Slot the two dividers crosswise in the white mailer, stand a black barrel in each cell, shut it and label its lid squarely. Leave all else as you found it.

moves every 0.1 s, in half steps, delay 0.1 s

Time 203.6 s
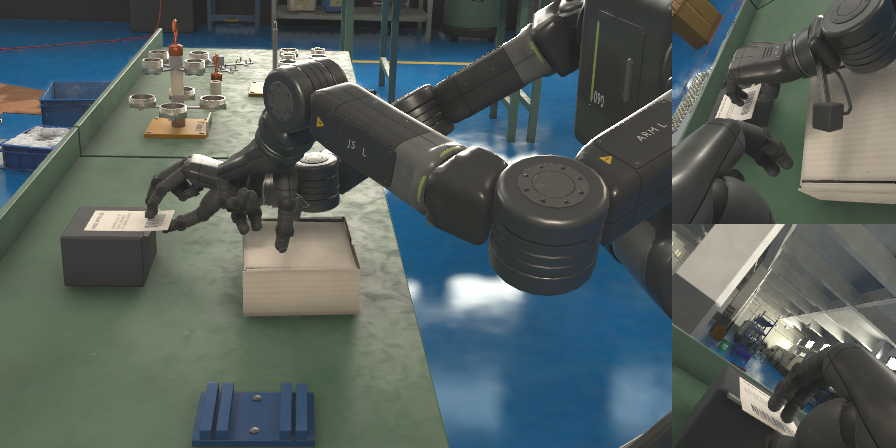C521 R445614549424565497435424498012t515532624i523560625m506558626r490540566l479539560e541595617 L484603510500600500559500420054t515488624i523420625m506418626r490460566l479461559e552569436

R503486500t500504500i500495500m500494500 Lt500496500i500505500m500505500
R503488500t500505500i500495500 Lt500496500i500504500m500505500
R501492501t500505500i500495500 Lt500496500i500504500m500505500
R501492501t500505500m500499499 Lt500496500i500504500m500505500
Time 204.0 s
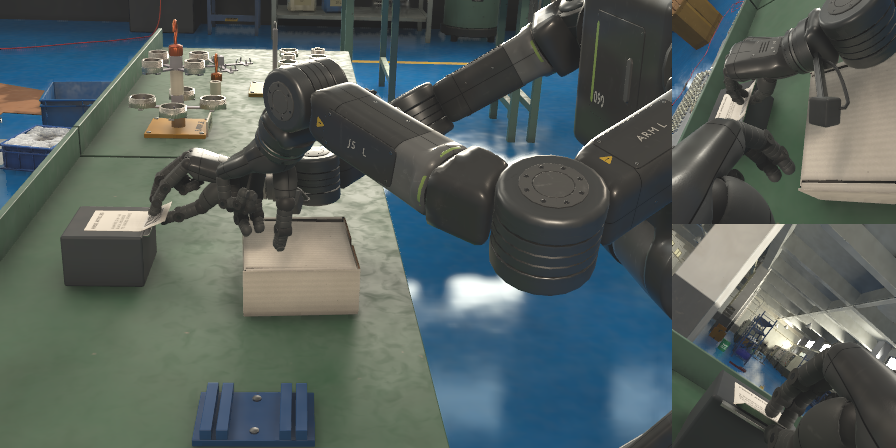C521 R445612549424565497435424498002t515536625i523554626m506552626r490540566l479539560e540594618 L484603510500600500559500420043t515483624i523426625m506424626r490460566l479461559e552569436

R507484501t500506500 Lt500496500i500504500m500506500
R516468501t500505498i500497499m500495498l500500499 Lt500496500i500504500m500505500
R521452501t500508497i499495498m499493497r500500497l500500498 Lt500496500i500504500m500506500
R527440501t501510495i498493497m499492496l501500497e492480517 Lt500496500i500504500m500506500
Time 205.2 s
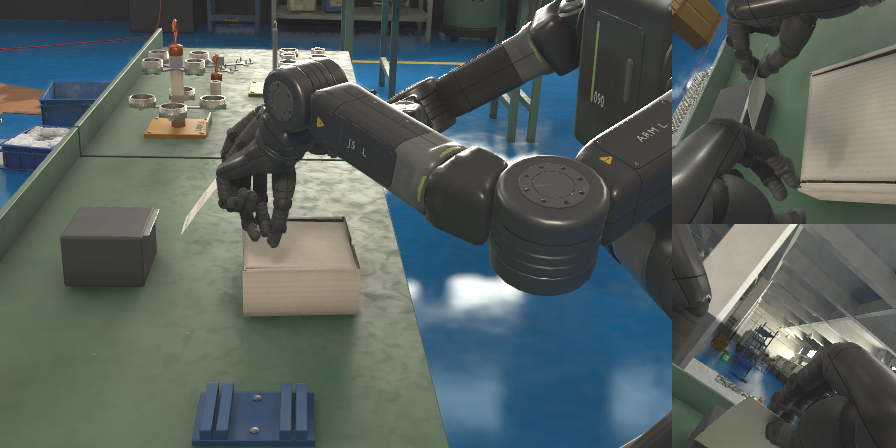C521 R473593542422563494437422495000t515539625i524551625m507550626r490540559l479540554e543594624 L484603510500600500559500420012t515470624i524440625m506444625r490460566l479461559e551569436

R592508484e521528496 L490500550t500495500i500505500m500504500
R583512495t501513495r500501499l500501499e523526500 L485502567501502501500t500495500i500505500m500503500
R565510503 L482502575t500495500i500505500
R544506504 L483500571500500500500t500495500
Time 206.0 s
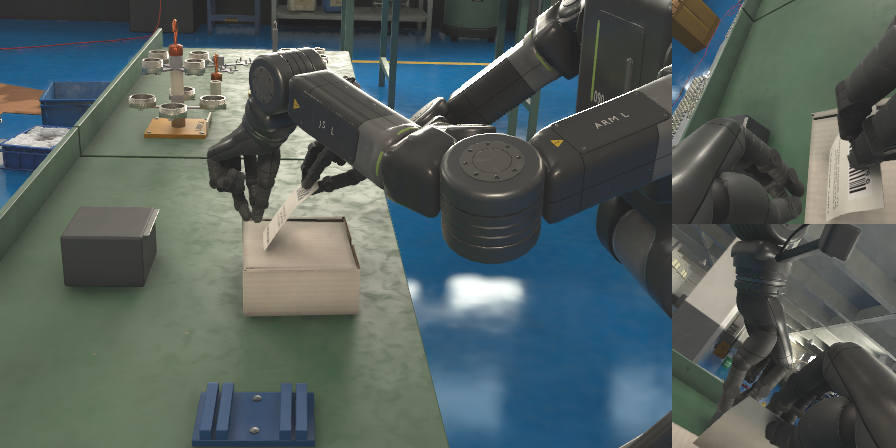C521 R498596540421561492439421494000t515539625i524550625m507550626r490542556l478542551e549602623 L479604531500600500559500419000t515459625i524449626m506449625r490460566l479461559e542569453

L503496500t500496499i499502499m500502499
Lr500500497l501500497
R500496500501498501500 Lr500500497l500499498
R493494499504496501500 Lr500499498
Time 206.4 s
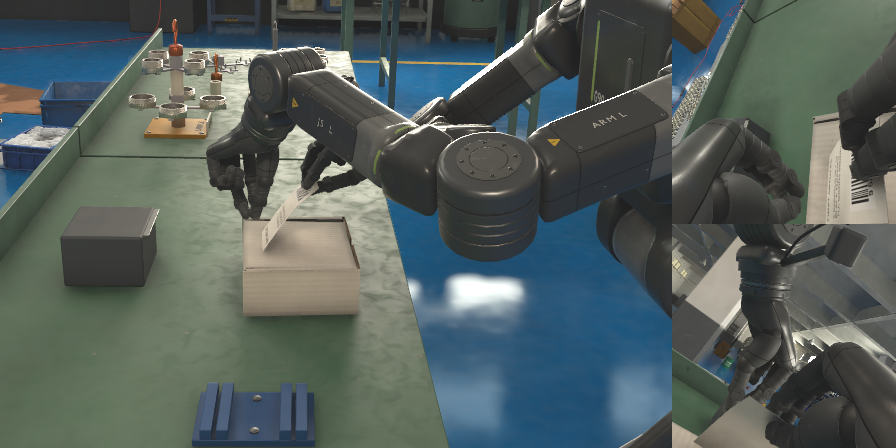C521 R498596540421561492439421494000t515539625i524550625m507550626r490542556l478542551e549602623 L478604532500600500559500419000t515459624i523450625m506450625r490460563l479461556e541569454

R489494497508496500500 L503500500
R494506497507498501500 L509508508
R504524499504498501500 L516518515500502500500r499499500
R516536501 L521526524
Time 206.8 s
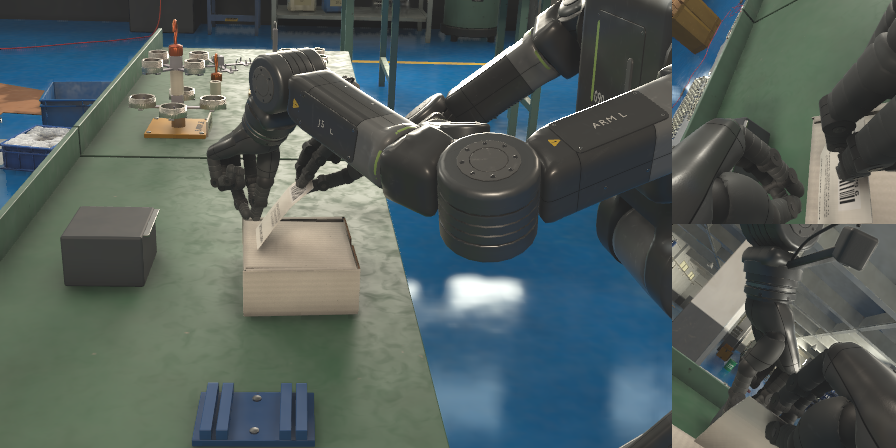C521 R496596539421561493440421489000t515539625i524550625m507550626r490542556l478542551e548601623 L479604532500600500559500419000t515459624i523450625m506450625r491459561l479460555e542570454

R523536503e514512506 L523528525e501512504
R525534503e513512504 L520530520
R520530503e513512504 L513530510
R513518501e510508501 L507528504
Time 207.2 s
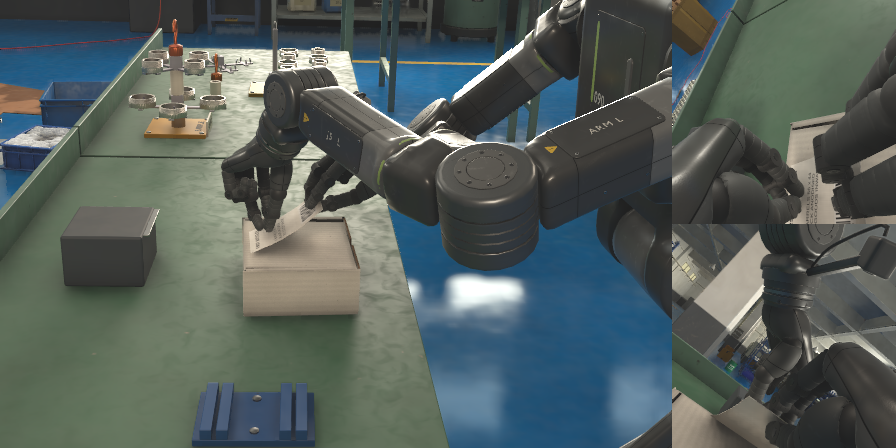C521 R500604539421561493440421488000t515539625i524550625m507550626r490542556l478542551e551603625 L483611537500600500558500419000t515459624i523450625m506450625r490459561l479460555e542573455

L504522501
L503512500
Lt500495498i499503499m500502499
L503508500t501491497i499505498m500504498r500500499l500499499
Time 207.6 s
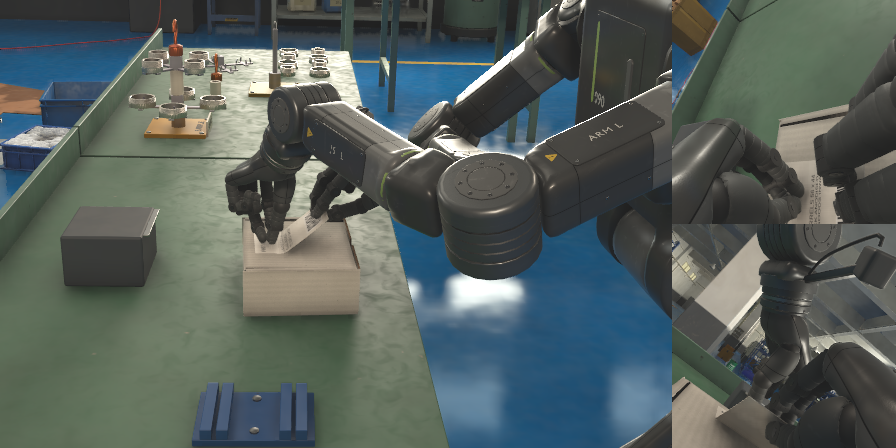C521 R501607540421561493440421488000t515539625i524550625m507550626r490542556l478542551e553604625 L483615538500600500558501419000t515459624i523450625m506450625r490459561l479460555e543575455

Lt501489496i499506498m499505498r500499497l500499498
Rt501510497i499496498m499495497r500501500
Rt501503499i500499499m500498499 Lr500499497l500499498
Rt500499500i500501500m500501500r500499500 Lm500504498l500499498
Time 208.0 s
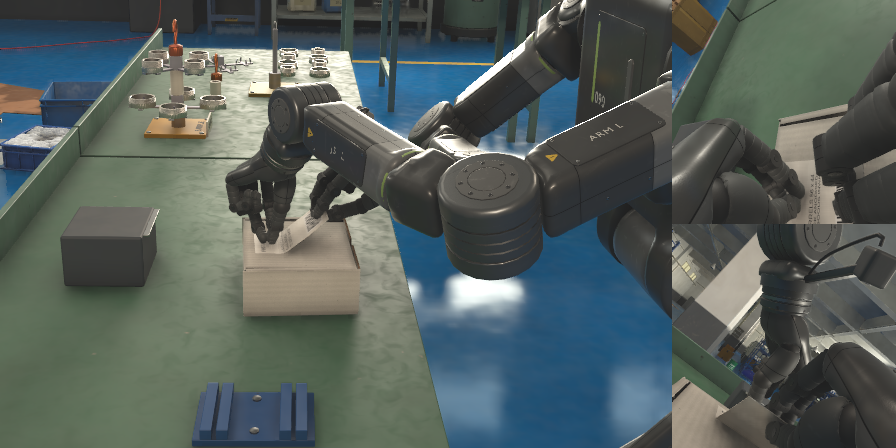C521 R501607540421561493440421488000t515539625i524550625m506550626r490542556l478542551e553604625 L484615538500600500558500419000t515458624i524451625m506451625r490458558l478459553e543575455

Rt500499500i500501500m500502500r500499500 Lr500499498
Rt500498500i500502500m500502500
Rt500498500i500503500m500503500
Rt500494500i500507500m500507500r500500501l500499501
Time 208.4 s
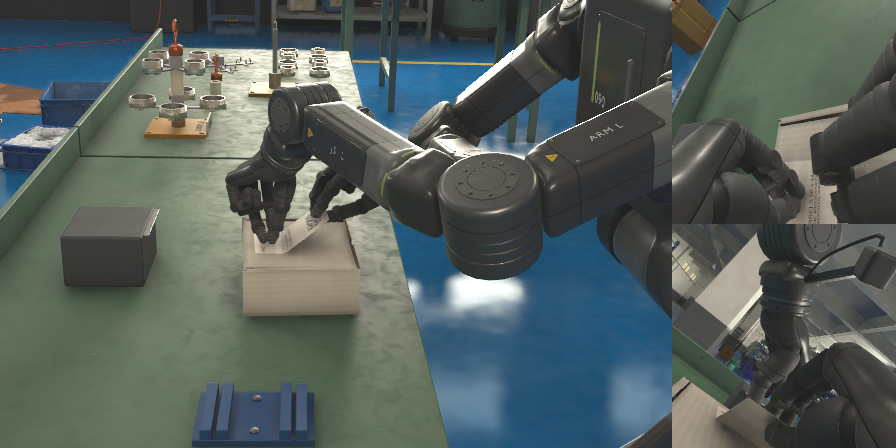C521 R501607540421561493440421488000t515537625i524552625m506551626r490542556l478542551e553604625 L484615538500600500558500419000t515458624i524451625m506451625r490457556l478458551e543575455

Rt500491499i500510500m500511499r500499504l501497503
Rt500491499l501497504
Rt500493499r500499507l501499505
Rl500500503
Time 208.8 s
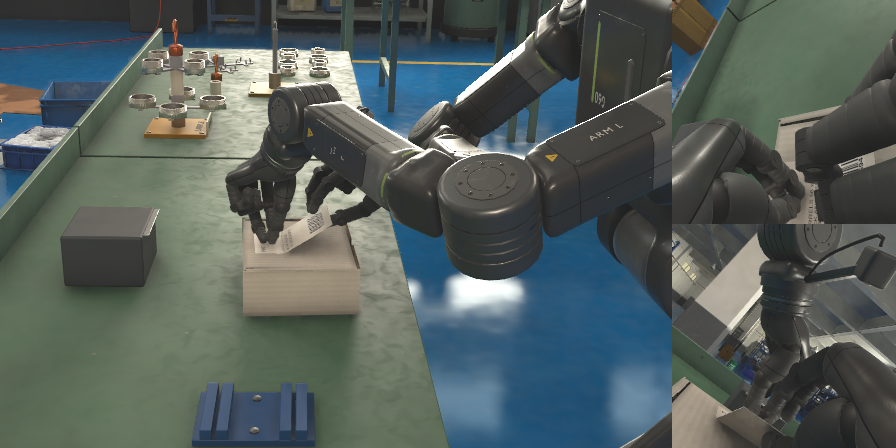C521 R501607540421561493440421488018t515528624i524561625m507561625r490541559l478540554e553604625 L484615538500600500558500419000t515458624i524451625m506451625r490457556l478458551e543575455

Rr500500504
Rt499501499r500500502l500500502
Rt499502500r500500502
Rt499503500
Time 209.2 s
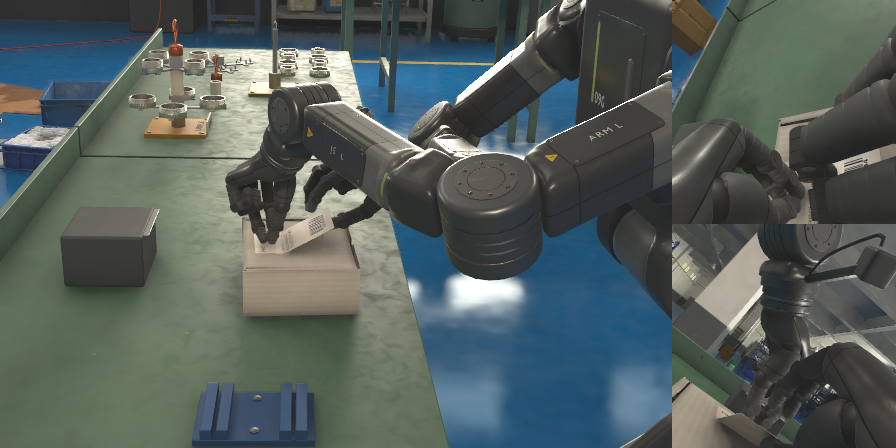C521 R501607540421561493440421488023t516525624i524563625m507563625r490540564l478539557e553604625 L484615538500600500558500419000t515458624i524451625m506451625r490457556l478458551e542575455

Rm500499500l501500501
Rt499503500l501500501
R504498501
R507498501t499502500
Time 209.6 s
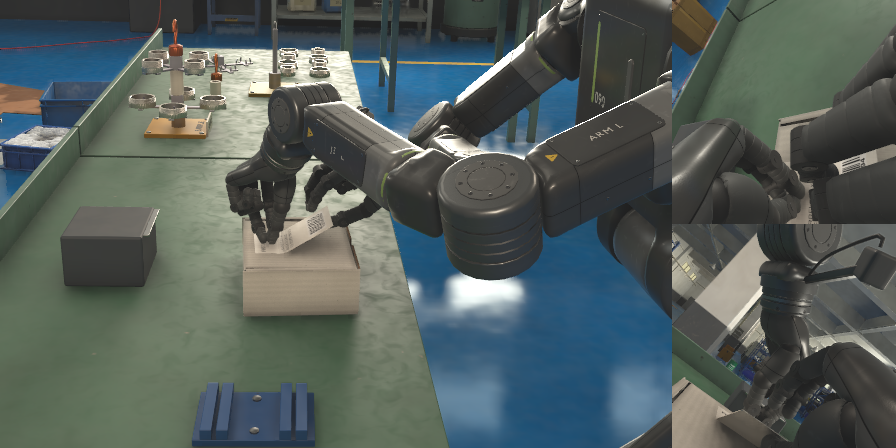C521 R501607540421561493440421488020t515527624i524563625m507562625r490540566l479539559e553604625 L484615538500600500558500419000t515458624i524451625m506451625r490457556l478458551e542575455

R510498501
R514498503
R520496503t500501500
R523498503t501502500
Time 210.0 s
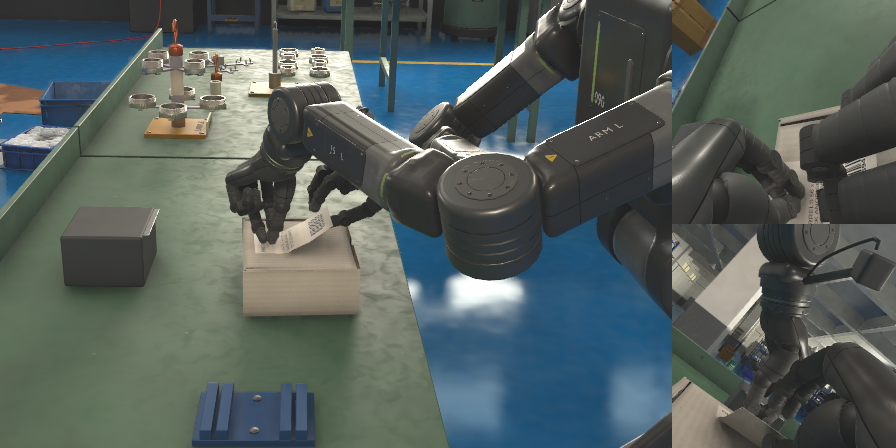C521 R503607540421561493440421488019t514529624i524563625m507562625r490540566l479539559e553605625 L484615538500600500558500419000t515458624i524451625m506451625r490457556l478458551e542575455

R525498503
R525498503
R517498503t500501500
R507498501
